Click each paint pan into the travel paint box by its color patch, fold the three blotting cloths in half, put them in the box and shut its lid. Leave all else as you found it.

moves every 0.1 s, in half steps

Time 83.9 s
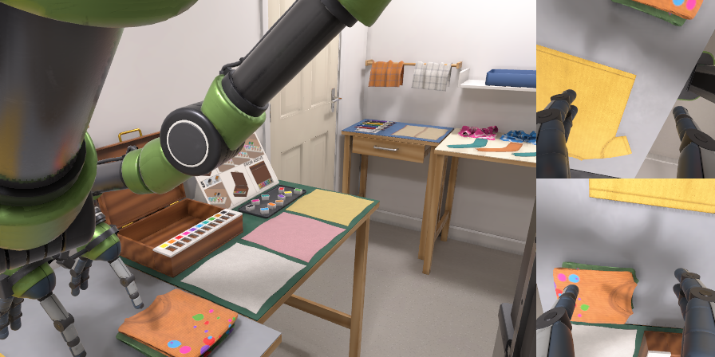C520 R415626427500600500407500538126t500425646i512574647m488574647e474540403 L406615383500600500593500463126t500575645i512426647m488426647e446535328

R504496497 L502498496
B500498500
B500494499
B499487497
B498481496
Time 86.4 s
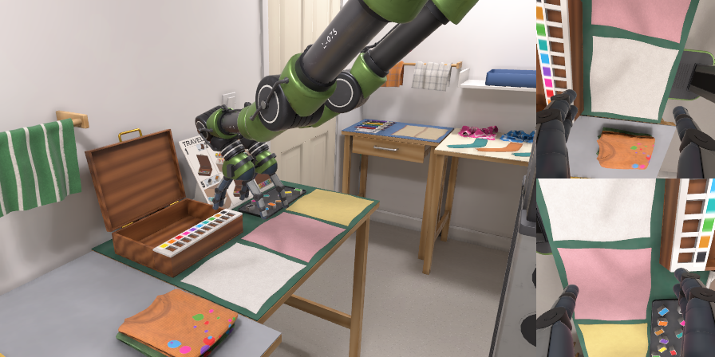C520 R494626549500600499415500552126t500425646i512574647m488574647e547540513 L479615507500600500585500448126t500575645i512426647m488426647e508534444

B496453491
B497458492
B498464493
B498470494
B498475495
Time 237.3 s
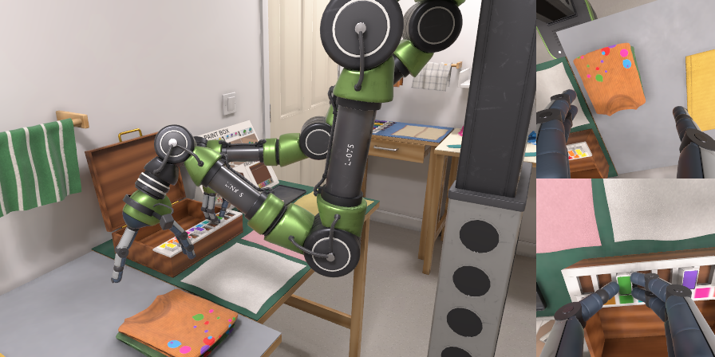C520 R456640547500600500444500417015t500483645i512515646m488515646e531572521 L440610430500600500420500440126t500575645i512426647m488426647e527597423

hold
R503508500
R503510500
hold
R504512499
R506514500
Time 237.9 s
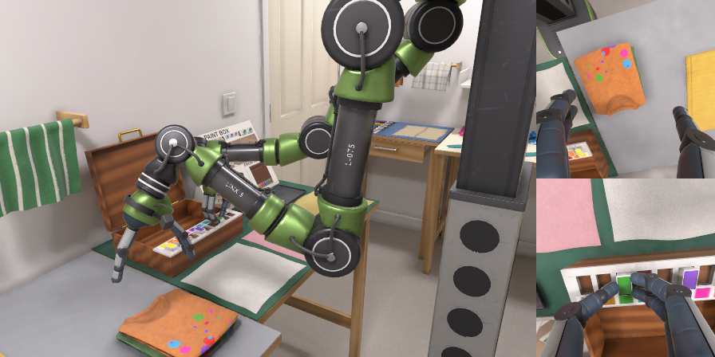C520 R456641547500600500444500417014t500483645i512514646m488514646e531571521 L440610429500600500420500440126t500575645i512426647m488426647e527597423

R506516500
hold
R506518500
hold
R506520500
R503500500
hold
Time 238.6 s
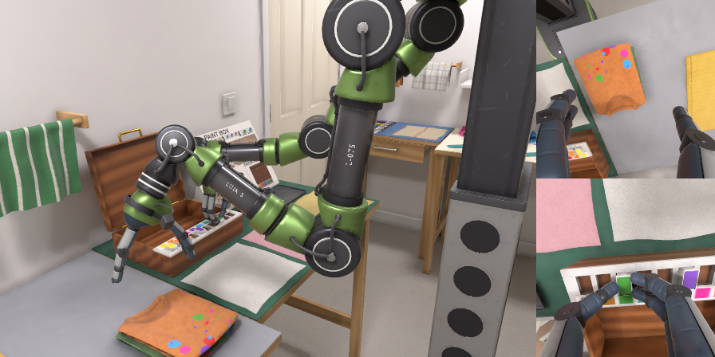C520 R456641547500600500444500417014t500483644i512514646m488514646e531571521 L440610429500600500420500440126t500575645i512426647m488426647e527597423

hold
hold
hold
hold
R503498500
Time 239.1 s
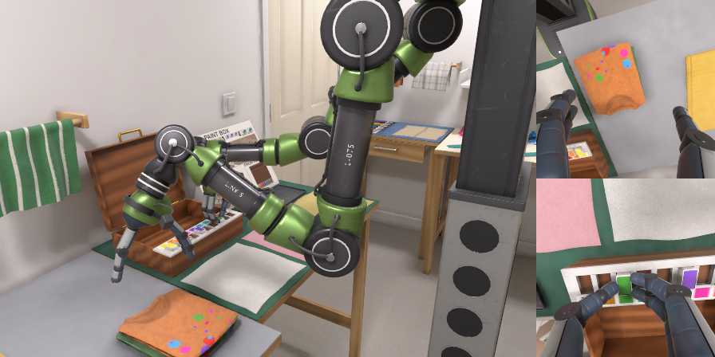C520 R456640547500600500444500417015t500483645i512514646m488514646e531572521 L440610430500600500420500440126t500575645i512426647m488426647e527597423

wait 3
Rt500510496i500492497m500493497
Rt500502499i500498499m500498499
Rt500499500i500501500m500501500
Rt500498500i500502500m500502500
Rt500498500i500502500m500502500
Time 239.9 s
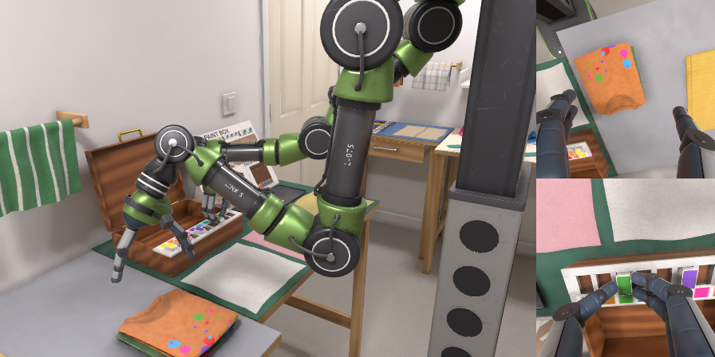C520 R456640547500600500444500417019t500480645i512516646m488516646e531572521 L440610430500600500420500440126t500575645i512426647m488426647e527597423

Ri500502500m500502500
R503496500t500499500
R506490500
R506484500t500501500i500502500m500502500
R508480500t500500501i500502500
R507480502i500502500m500502500
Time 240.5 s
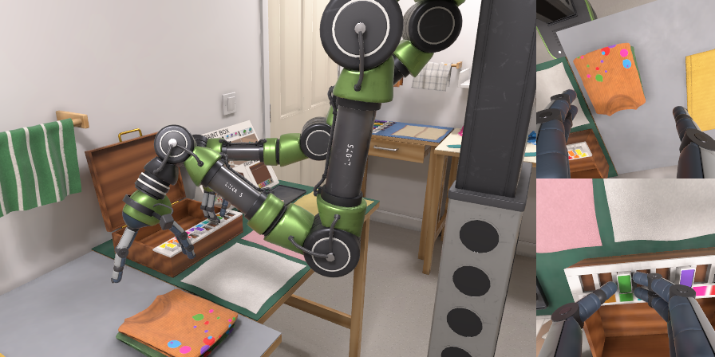C520 R456638547500600500444500417022t500480645i512519646m488519646e532572521 L440610430500600500420500440126t500575645i512426647m488426647e527597423

R507486502
Rt500499500i500501500
hold
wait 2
R503498500t500505500i500496500m500496500
hold
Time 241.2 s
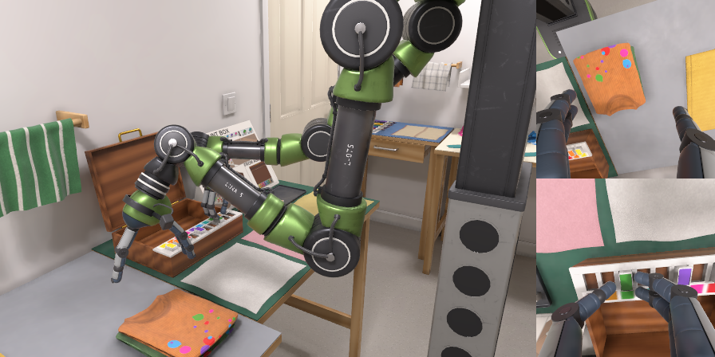C520 R457637547500600500444500417023t500479646i512520646m488519646e533573521 L440610430500600500420500440126t500575645i512426647m488426647e527597423

Rt500505500i500496500
Rt500505500i500495500m500496500
Rt500505500m500496500
Rt500505500i500495500m500496500
Rt500505500i500495500m500496500
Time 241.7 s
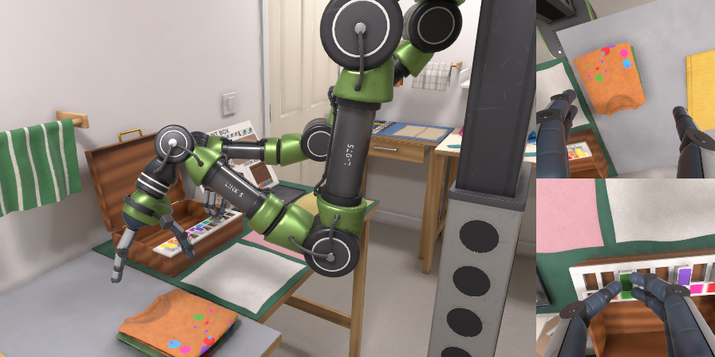C520 R457637547500600500444500417009t500487646i512513646m488513646e533573521 L440610430500600500420500440126t500575645i512426647m488426647e527597423

Rt500505500i500495500m500496500
Rt500505500i500495500m500496500
Rt500505500i500495500m500496500
Ri500495500m500496500
Rm500496500
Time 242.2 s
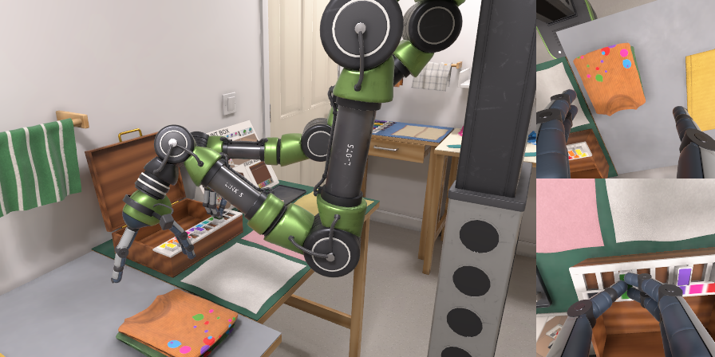C520 R457637547500600500444500417000t500494646i512506647m488508646e533573521 L440610430500600500420500440126t500575645i512426647m488426647e527597423

Rt500502499i500499499m500499500
Rt500506497i500496498m500497499
Rt500510495i500492497m500494497
Rt500515492i500488495m500489495
Rt500507497i500494498m500495498
R503500500t500501500i500499499m500501500
R503504500m500501500
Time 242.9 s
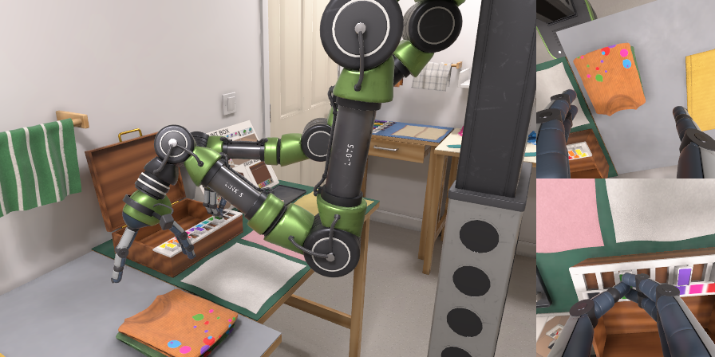C520 R457637547500600500444500417000t500498644i512504646m488505646e533573521 L440610430500600500420500440126t500575645i512426647m488426647e527597423

R503506500t500501500i500499499
R501506501t500501499
R501506501m500499500
R501506501t500502499i500497499m500498500
R503508500t500508496i500493497m500494497
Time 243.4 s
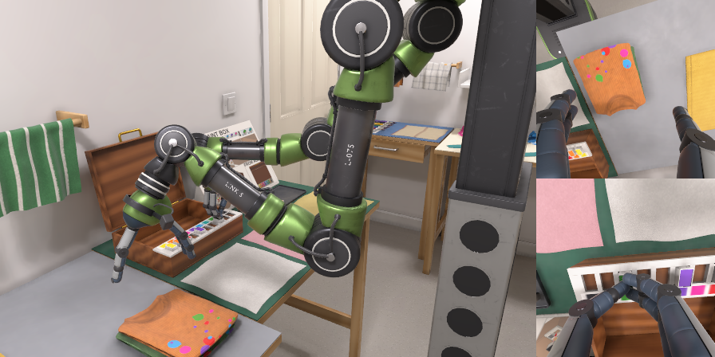C520 R457638547500600500444500417000t500497644i512505646m488506646e532573521 L440610429500600500420500440126t500575645i512426647m488426647e527597423

R504510502t500513493i500489495m500490495
R504512502t500513493i500488495m500490495
R504514502
R504516502
R504518504i500490496
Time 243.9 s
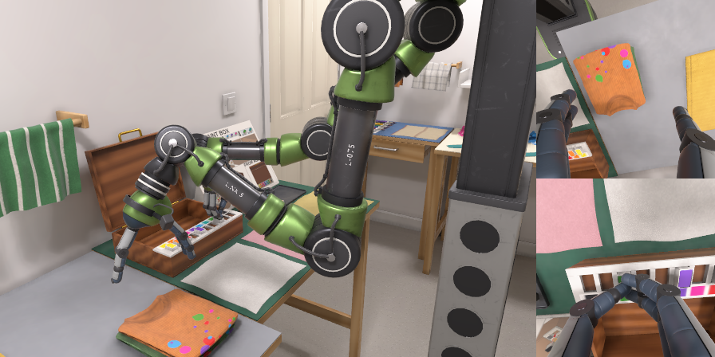C520 R456638546500600500444500417000t500499643i512503645m488504645e532572521 L440610429500600500420500440126t500575645i512426647m488426647e527597423

R504520504
R504520504
R501500501
R503500503
hold
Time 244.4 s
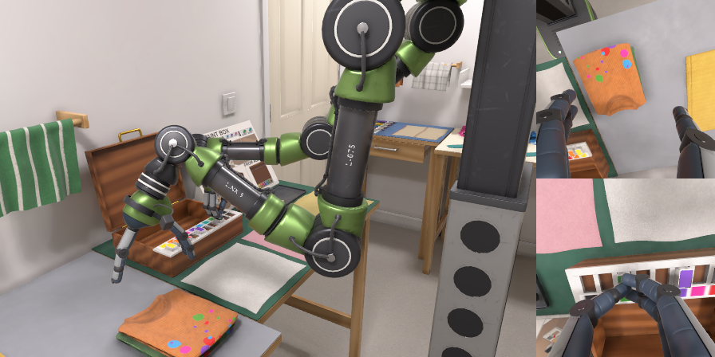C520 R456638546500600500444500417000t500499643i512503645m488504645e532572521 L440610429500600500420500440126t500575645i512426647m488426647e527597423

hold
hold
hold
R504500502
R504490502t500507496i500494497m500495498
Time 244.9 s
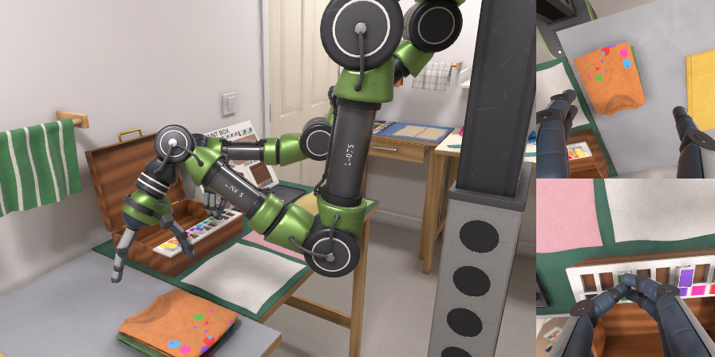C520 R456638547500600500444500417000t500499643i512503645m488504645e532572521 L440610429500600500420500440126t500575645i512426647m488426647e527597423

R510480507t500492500i500507500m500507500
R530474538t500479502i500521501m500519502
R555478572t500474502i500522501m500519501
R572486599t500479502i500519502m500518502
R581494611i500510501
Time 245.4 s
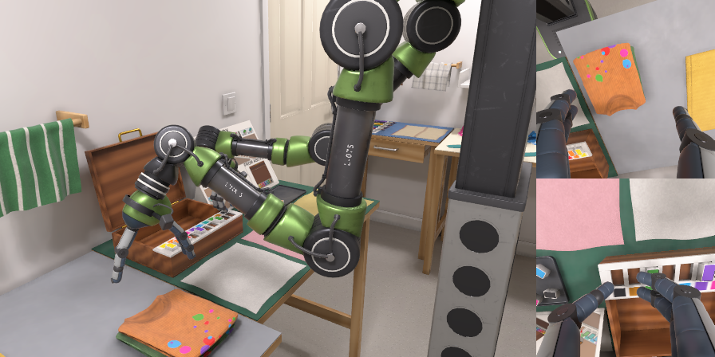C520 R465635558500600500444500417034t500474645i512525647m488524646e538577525 L440610429500600500420500440126t500575645i512426647m488426647e527597423

R582498612500502500500i500504500
R578504608500506500500t500499500m500502500
R567510590500518500500
R554516573500532500500
R544524560500542500500
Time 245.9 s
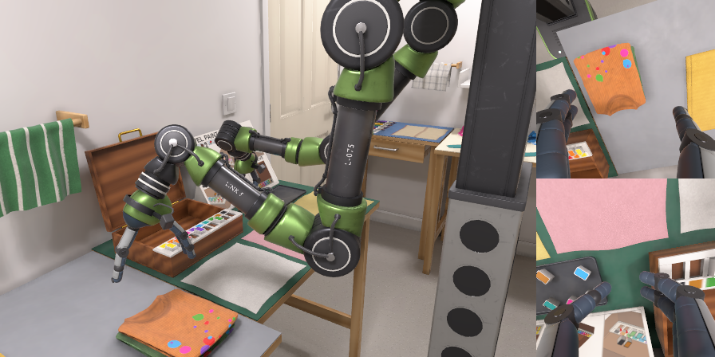C520 R478636577500600499435499424038t500472645i512527647m488527647e548582532 L440610430500600500420500440126t500575645i512426647m488426647e527597423

R542530554501548499500
R539536554501550499500
R540538553501550499500
R539538554501550501500
R540538553501550501500
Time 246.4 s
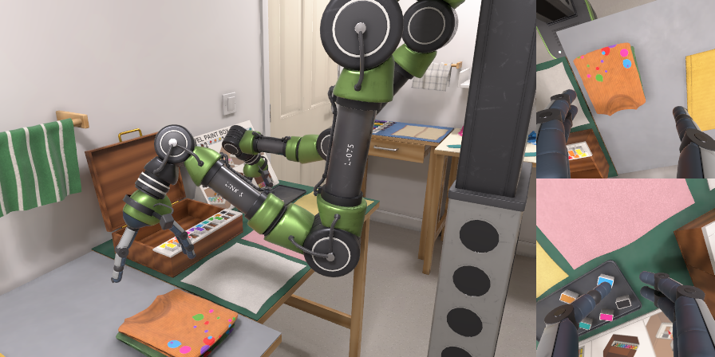C520 R486644589500600500413500451038t500472645i512527647m488527647e547580538 L440610430500600500420500440126t500575645i512426647m488426647e527597423

R540534553501550501500
R538528550500546500500
R527530535500534500500
R516532520
R507524507
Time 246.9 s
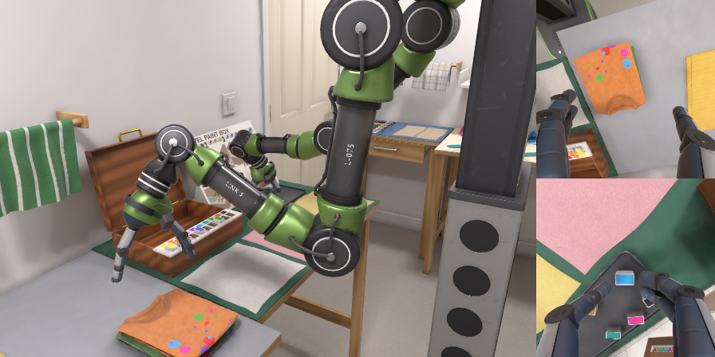C520 R492651597500600500403500474038t500472645i512527647m488527647e546577545 L440610430500600500420500440126t500575645i512426647m488426647e527597423

R503514500
hold
hold
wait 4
R500498497
hold
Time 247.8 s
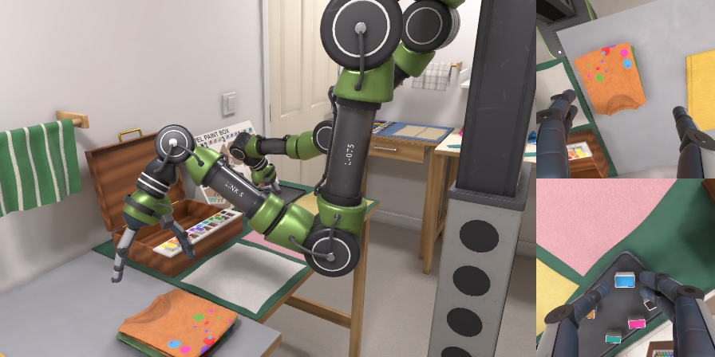C520 R492652596500600500403500475038t500472645i512527647m488527647e546576546 L440610430500600500420500440126t500575645i512426647m488426647e527597423

hold
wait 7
R504500499
R504504499
R506506500
R504508502
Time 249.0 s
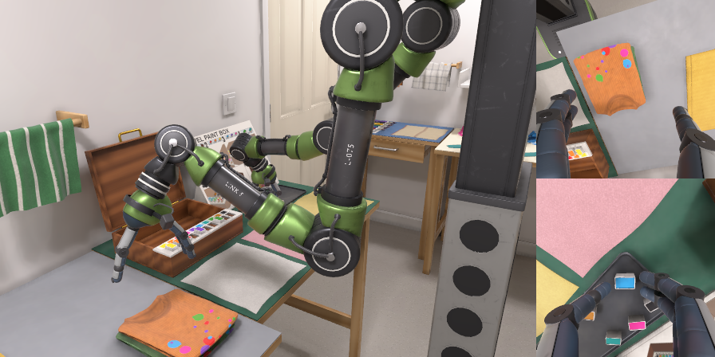C520 R492653596500600500403500475038t500472645i512527647m488527647e546576546 L440610430500600500420500440126t500575645i512426647m488426647e527597423

R504508502
R503508500
R503508500500500500500
R501508499
R501506499
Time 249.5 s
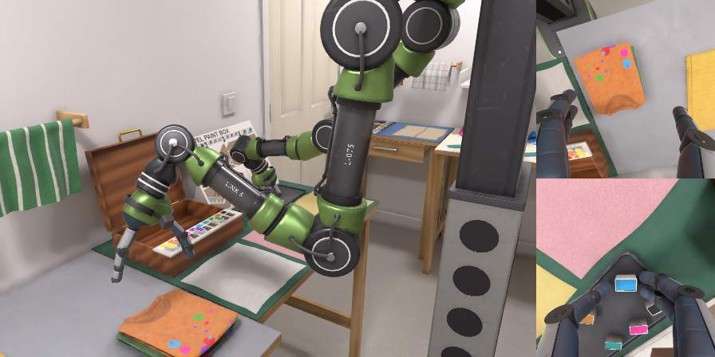C520 R492655597500600500403500475038t500472645i512527647m488527647e545576546 L440610430500600500420500440126t500575645i512426647m488426647e527597423

hold
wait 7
Rt500505500i500495500m500495500
R503500500
Ri500495500m500495500
Rt500505500i500495500m500495500
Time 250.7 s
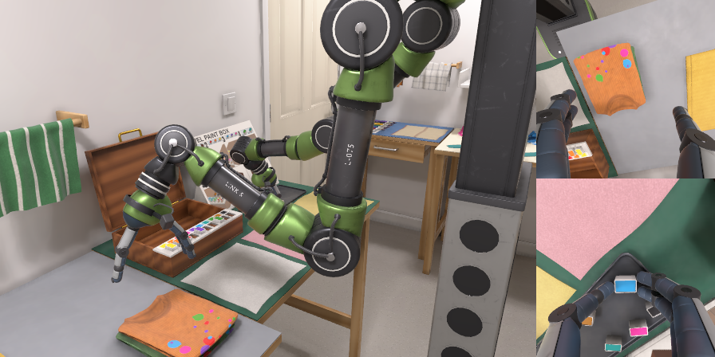C520 R492656597500600500403500475030t500476645i512523647m488523647e545575546 L440610430500600500420500440126t500575645i512426647m488426647e527597423

Ri500495500m500495500
Rt500499500i500500499m500495500
Rt500502499i500498499m500498499
Rt500509497i500493498m500494498
Rt500516494i500489497m500491496
